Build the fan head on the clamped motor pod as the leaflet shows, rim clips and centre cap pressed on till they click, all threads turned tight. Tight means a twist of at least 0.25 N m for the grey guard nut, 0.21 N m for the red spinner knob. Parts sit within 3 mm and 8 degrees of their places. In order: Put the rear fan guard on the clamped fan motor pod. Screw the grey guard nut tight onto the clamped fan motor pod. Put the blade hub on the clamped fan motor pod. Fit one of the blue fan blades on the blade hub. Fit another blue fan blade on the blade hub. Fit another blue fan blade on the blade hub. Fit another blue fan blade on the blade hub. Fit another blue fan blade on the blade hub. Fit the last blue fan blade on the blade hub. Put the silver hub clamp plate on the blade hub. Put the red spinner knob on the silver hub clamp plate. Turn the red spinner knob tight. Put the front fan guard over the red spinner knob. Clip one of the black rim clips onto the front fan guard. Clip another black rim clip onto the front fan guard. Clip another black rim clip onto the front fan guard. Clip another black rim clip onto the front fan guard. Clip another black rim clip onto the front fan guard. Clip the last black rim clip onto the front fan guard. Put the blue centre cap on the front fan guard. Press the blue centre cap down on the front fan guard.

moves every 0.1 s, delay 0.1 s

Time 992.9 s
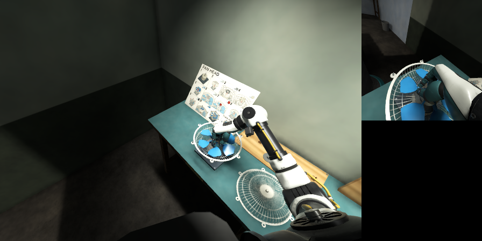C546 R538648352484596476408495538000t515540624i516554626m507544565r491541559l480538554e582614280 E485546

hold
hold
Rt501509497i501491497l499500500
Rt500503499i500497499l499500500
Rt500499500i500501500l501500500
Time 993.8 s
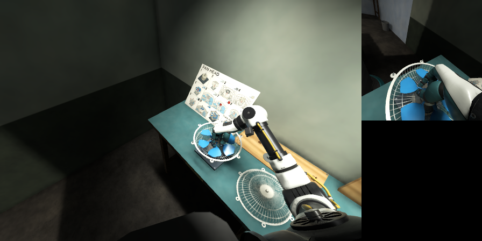C546 R538648352484596476408495538000t514536624i516558626m507544565r491541558l479538554e582614280 E485546

Rt501497500m500500503r499501504
R499497500m500500502r499500504
R499494500i500499500m500500502r499500503l500500501
R499490499r500500502
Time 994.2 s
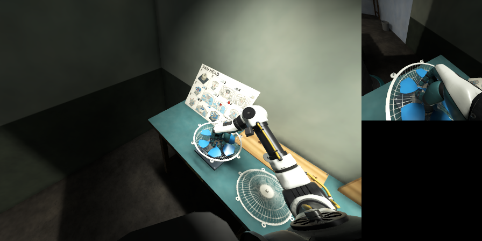C546 R538648352484596476408495538006t515532624i515562626m507543570r490541563l479538557e582614280 E485546

R499486499m499500502r500500502l500501501
R499485499m499500502
R499489499m500500502l500501501
Rm500500502r500499501
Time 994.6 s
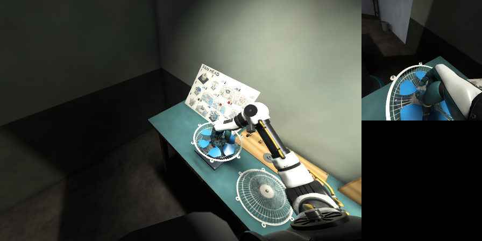C546 R538643352484596476408495538005t515532624i515561626m506543572r490541565l479539558e584612280 E485546

Rl500500501
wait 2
Rt500499500i500503500
Rt499490502i499513502
Rt499475502i499529501
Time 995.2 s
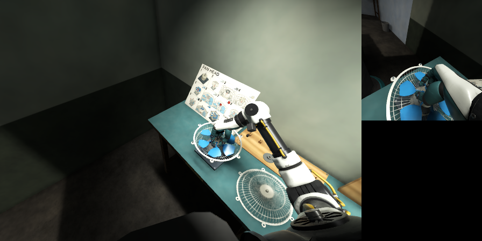C546 R538643352484596476408495538009t515529625i515565626m506543574r490540566l478539559e585612280 E485546

Rt500464500i499537499
Rt501466497i501531496
hold
hold
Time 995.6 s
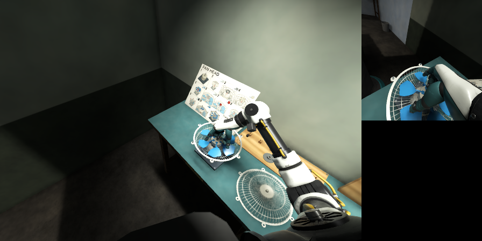C546 R538643352484596476408495538068t515491624i515604624m506543574r490540566l478539559e585612280 E485546

Rt500497499
hold
R502494500501501500500t500515501i500489502
R508486500502502499500t500516500
R522481502502503499500t500514497i500487500
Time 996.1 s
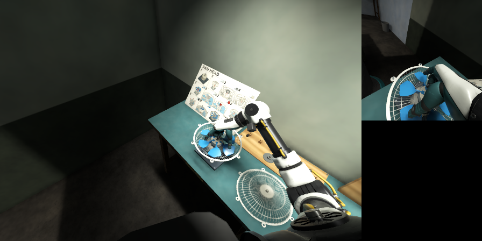C546 R539642352484596476408494539060t515496624i516599625m506543574r490540566l478539559e587610280 E485546

R540483503503504498500t499509492i499489493
R553487505503505498500t500512484i499489488
R558491506503505498500i501489484
R559495507503505498500t501511490i501490488
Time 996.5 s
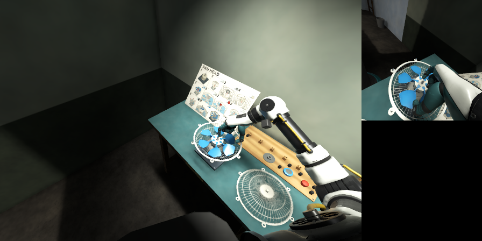C546 R556636354486597481410495544035t516513613i515583616m506543574r490540566l478539559e603593277 E485546

R558499507503506498500t500504496i501491494
R558504505503506497500t500503499i500497499
R558510502504506497500i500499500
R556518497504506496500t500503500i500497499m500500499r500500499l501501499
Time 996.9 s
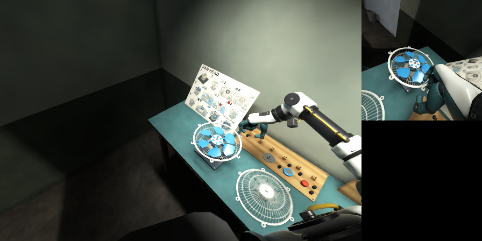C546 R580637357487598487414496551024t516519606i516573608m506543574r490540566l478539559e610579274 E485546

R552525494504506495500t500499500i500498500m500500501r501500500l501500500
R546533491504506495500t501502499i501496499m500500499r500500499l500500499
R541541489504506494500t500499500i500499500m500500501r500500501l500500501
R534545489505507494500t500503499i500497499m500500499r500500499l500501500
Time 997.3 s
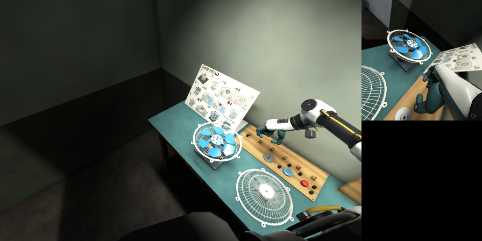C546 R601649355492599493419498558021t516521606i517570607m506543574r490540566l479539559e611578272 E485546

R527546490505507494500t500500501i500501500m500500501r500500501l500500501
R519540492504505495500t501501500
R509530495503503496500i500502501
R502518499t500501500
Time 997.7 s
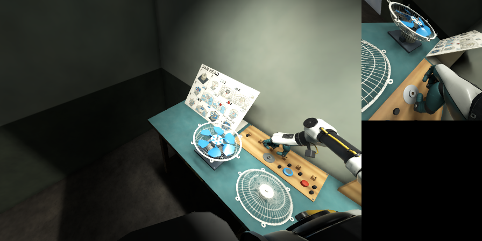C546 R612667352499600499424499565020t517522606i517571607m506543574r490540566l478539560e608588269 E485546

R500508499
R499502499500501499500
R499499499
hold
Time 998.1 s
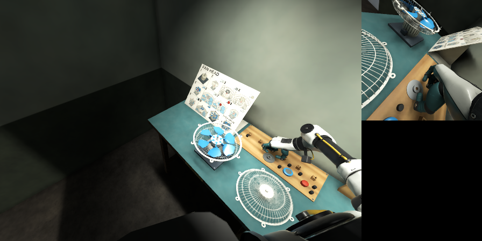C546 R613671352500600500425500566020t517523607i517571608m506543575r490540566l478539560e607590269 E485546

hold
hold
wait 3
R499503499
R498508499
